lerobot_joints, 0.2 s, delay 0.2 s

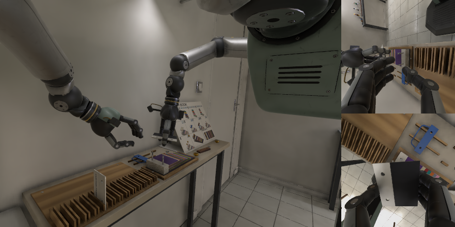R joints 104 18 -117 109 -56 3 -128, 471 -19 959, 4 15 -99, 61 -79 -9, 56, tips 0 -43 145, 23 30 146, 0 30 146, -23 30 146. L joints 93 57 -116 100 -34 43 45, 478 141 996, -20 -79 -58, 8 58 -81, 17, tips 0 18 145, 23 -16 147, 0 -16 147, -23 -17 147. Torso joints 800. Base. Camera 28 496 1166, 63 -77 -14, -77 -64 5
{"right_j1.pos": 104.1, "right_j2.pos": 18.5, "right_j3.pos": -116.9, "right_j4.pos": 109.2, "right_j5.pos": -56.0, "right_j6.pos": 3.1, "right_j7.pos": -128.2, "right_grip.pos": 44, "right_thumb_x.pos": 0.0, "right_thumb_y.pos": -43.3, "right_thumb_z.pos": 144.6, "right_index_x.pos": 23.0, "right_index_y.pos": 30.2, "right_index_z.pos": 145.6, "right_middle_x.pos": 0.0, "right_middle_y.pos": 30.1, "right_middle_z.pos": 145.8, "right_ring_x.pos": -23.0, "right_ring_y.pos": 30.0, "right_ring_z.pos": 145.6, "left_j1.pos": 93.1, "left_j2.pos": 56.6, "left_j3.pos": -116.1, "left_j4.pos": 100.3, "left_j5.pos": -34.1, "left_j6.pos": 43.5, "left_j7.pos": 44.8, "left_grip.pos": 13, "left_thumb_x.pos": 0.0, "left_thumb_y.pos": 18.1, "left_thumb_z.pos": 144.9, "left_index_x.pos": 23.0, "left_index_y.pos": -16.2, "left_index_z.pos": 146.9, "left_middle_x.pos": 0.0, "left_middle_y.pos": -16.3, "left_middle_z.pos": 146.9, "left_ring_x.pos": -23.0, "left_ring_y.pos": -16.5, "left_ring_z.pos": 146.6, "t1.pos": 799.7, "forward.pos": 0.0, "left.pos": 0.0, "turn_left.pos": 0.0}

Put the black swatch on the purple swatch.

{"right_j1.pos": 101.3, "right_j2.pos": 15.9, "right_j3.pos": -115.5, "right_j4.pos": 104.9, "right_j5.pos": -59.9, "right_j6.pos": 3.7, "right_j7.pos": -111.8, "right_grip.pos": 32, "right_thumb_x.pos": 0.0, "right_thumb_y.pos": -24.6, "right_thumb_z.pos": 141.9, "right_index_x.pos": 23.0, "right_index_y.pos": 20.8, "right_index_z.pos": 144.3, "right_middle_x.pos": 0.0, "right_middle_y.pos": 20.5, "right_middle_z.pos": 144.0, "right_ring_x.pos": -23.0, "right_ring_y.pos": 20.6, "right_ring_z.pos": 144.3, "left_j1.pos": 103.7, "left_j2.pos": 57.3, "left_j3.pos": -121.8, "left_j4.pos": 107.4, "left_j5.pos": -45.2, "left_j6.pos": 29.7, "left_j7.pos": 48.4, "left_grip.pos": 13, "left_thumb_x.pos": 0.0, "left_thumb_y.pos": 17.8, "left_thumb_z.pos": 144.7, "left_index_x.pos": 23.0, "left_index_y.pos": -15.4, "left_index_z.pos": 146.9, "left_middle_x.pos": 0.0, "left_middle_y.pos": -16.4, "left_middle_z.pos": 146.8, "left_ring_x.pos": -23.0, "left_ring_y.pos": -15.7, "left_ring_z.pos": 146.7, "t1.pos": 798.8, "forward.pos": 0.0, "left.pos": 0.0, "turn_left.pos": 0.0}
